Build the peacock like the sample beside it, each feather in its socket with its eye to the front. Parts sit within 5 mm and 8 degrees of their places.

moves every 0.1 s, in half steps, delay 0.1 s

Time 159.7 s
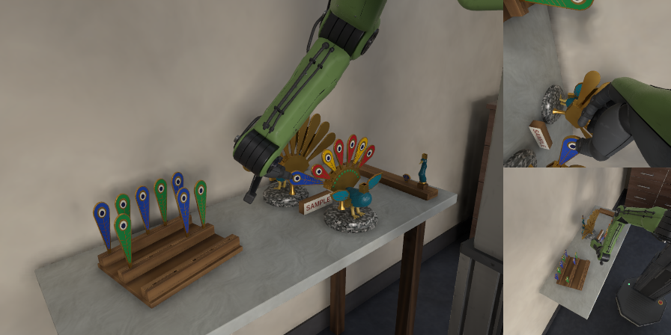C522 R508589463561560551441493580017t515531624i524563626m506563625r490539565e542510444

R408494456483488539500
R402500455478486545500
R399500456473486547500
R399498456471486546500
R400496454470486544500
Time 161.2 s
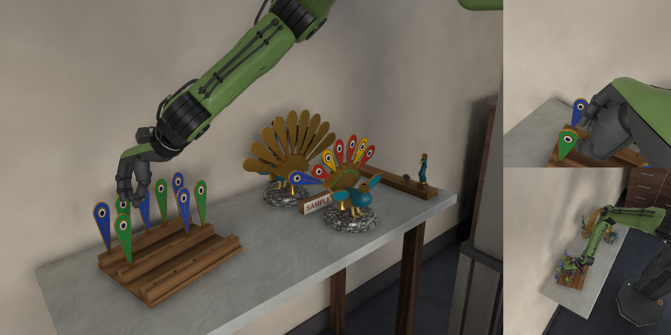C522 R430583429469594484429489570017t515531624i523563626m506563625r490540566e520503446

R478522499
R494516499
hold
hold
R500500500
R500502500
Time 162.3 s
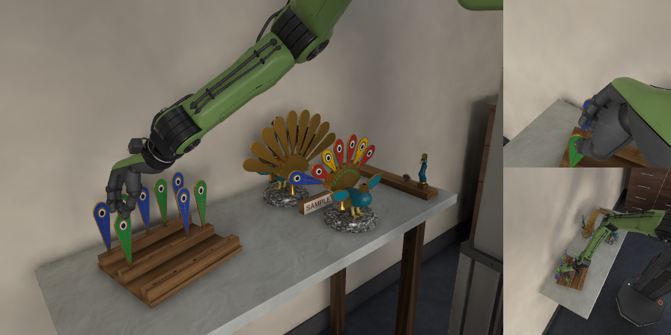C522 R428591429469593482429490569017t515531624i523563626m506563625r490540566e521512440

R497522501
R500514500500498500500
R500504500
R500500500500500500500
hold
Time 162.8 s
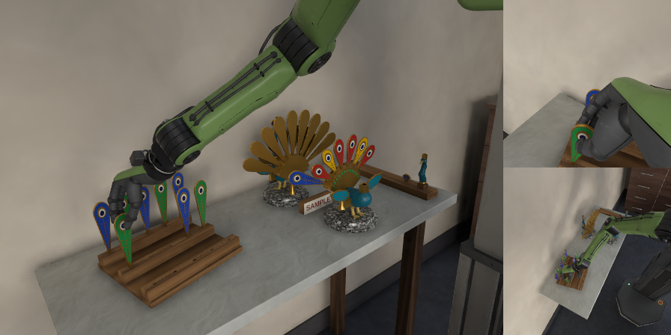C522 R427595429470594481428491569017t515531624i523563626m506563625r490540566e521515437

Rt500504500i500495500m500496500
Rt500505500m500495500
Rt500505500i500494500m500495500
Rt500505500i500494500m500495500
Rt500504500i500494500m500495500
Rt500504500i500494500m500495500
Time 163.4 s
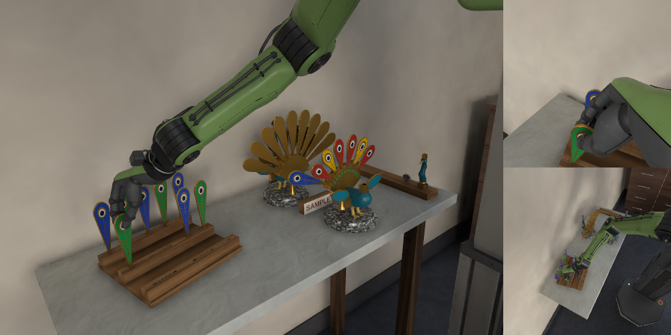C522 R427595429470594481428491569004t515537624i524556626m506556626r490540566e521515437

Rt500501499i500498499m500499499
Rt501506498i499497498m500498498r500500499
Rt501511496i499496497m500497497r500500497
Ri499496498m500496498
Rr500500497
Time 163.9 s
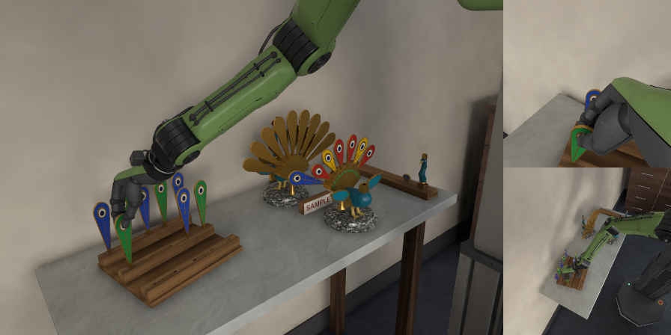C522 R427595429470594481428491569000t515539624i524554625m507554625r490540563e521515437

Rr500498499
Ri499495498
Rr500498499
Rr500498499
hold
Rr500499501
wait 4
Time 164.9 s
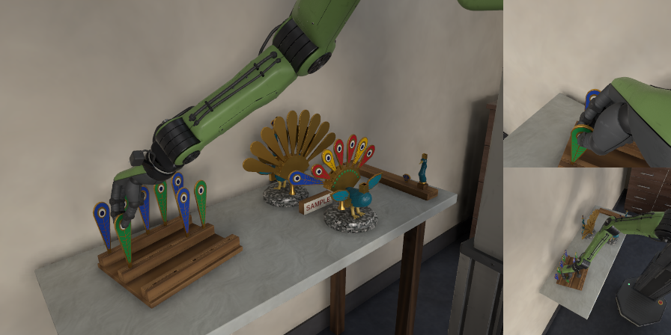C522 R427595429470594481428491569000t515539624i524553625m507554625r490537563e521515437

R503488499
R503478497
R503470497501500503500
R506468496502500501500
R509462493504500500500
R515462491511498496500
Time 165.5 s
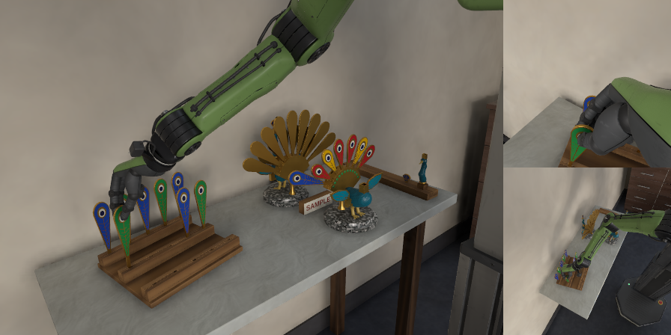C522 R428589429469594482428490569000t515539624i524553625m507554625r490537563e521508443

R528466490522496490500
R542474490531492483500
R552478492541492476500
R559482495543490471500
R563482495542490468500
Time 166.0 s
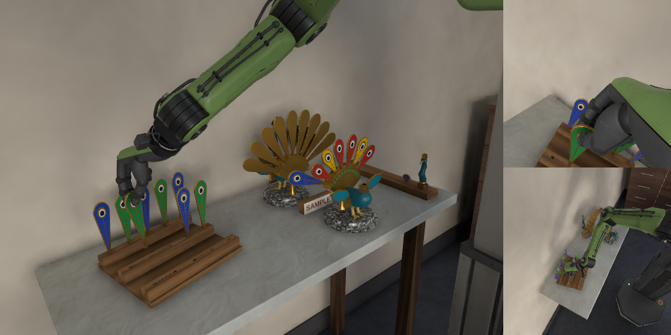C522 R438581428482598506423482561000t515539624i524553625m507554625r490537563e521503446

R563480497540492467500
R558478497534494471500
R551478498528494475500
R539480500520496480500
R527486499515496487500
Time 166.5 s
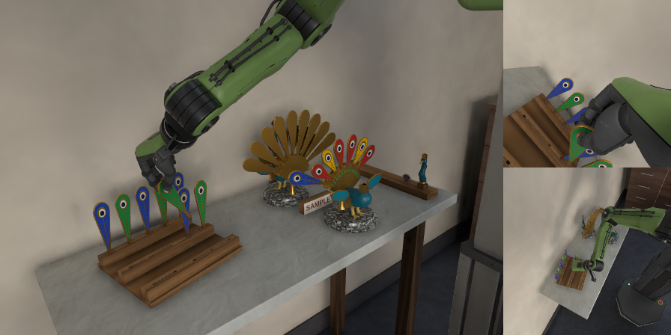C522 R454575429506593537415485550000t515539624i524553625m507554625r490537563e523504446

R514492497508498492500
hold
hold
hold
B499500499
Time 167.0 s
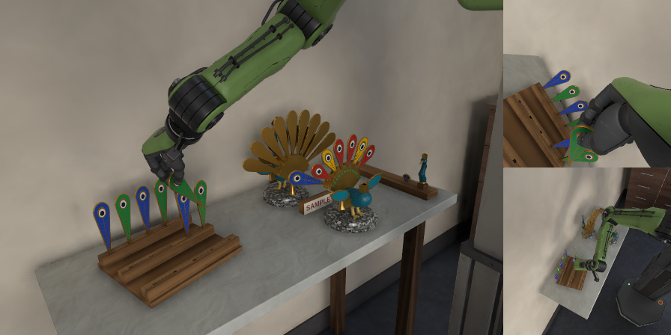C522 R456573429509591540414487549000t515539624i524553625m507554625r490537563e523504446

B495500490
B486500474
R505500504 B477501455
B469502441
B465502434
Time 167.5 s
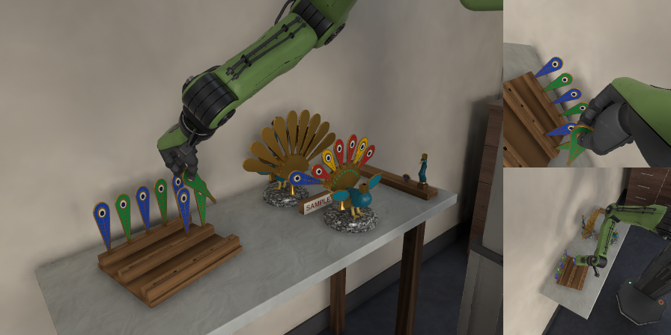C522 R469574442513591540418487556000t515539624i524553625m507554625r490537563e542504455

B465502436
B470502444
B477501456
B487501475
R493500497
